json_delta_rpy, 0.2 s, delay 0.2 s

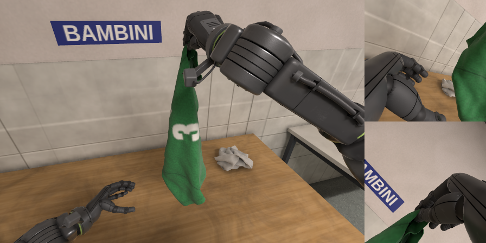R 569 -42 1461, 86 18 -47, 42 27 87, 0, tips 14 37 105, 19 45 106, 3 38 106, -11 38 102, -23 40 92. L 483 127 1064, 20 -93 -32, -98 -17 -12, 61, tips 12 -2 105, 18 -76 105, 3 -76 105, -11 -77 102, -23 -76 91. Base. Head -3 30. Camera 144 -4 1510, 86 -5 -50, -5 -100 0

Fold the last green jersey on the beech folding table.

{"left": {"position": {"x": 0.6, "y": -7.3, "z": 1.4}, "rotation": {"roll": -4.9, "pitch": 1.0, "yaw": 0.5}, "grip": 0.81, "little": {"little_x": 0.7, "little_y": -1.1, "little_z": 0.2}}}
